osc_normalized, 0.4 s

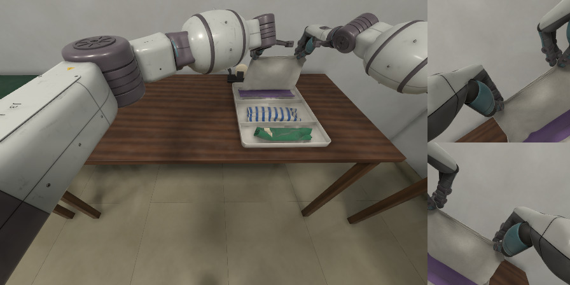R 1031 -390 1028, 50 7 -86, 86 9 50, 0, tips 22 50 153, 31 64 155, 5 60 154. L 1027 -189 1029, 50 -5 -87, -86 9 -50, 0, tips 21 -46 153, 26 -61 154, 6 -58 153. Base. Head 0 49. Camera 233 0 1321, 66 0 -75, 0 -100 0

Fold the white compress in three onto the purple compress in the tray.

[-0.082, 0.000, -0.095, 0.000, 0.000, 0.000, 0.99, 0.000, 0.000, 0.000, 0.000, 0.000, 0.000, 0.000, 0.000, 0.000, -0.080, -0.002, -0.092, 0.000, 0.000, 0.000, 1.00, 0.000, 0.000, 0.000, 0.000, 0.000, 0.000, 0.000, 0.000, 0.000, 0.000, 0.000, 0.000, 0.000, 0.000]
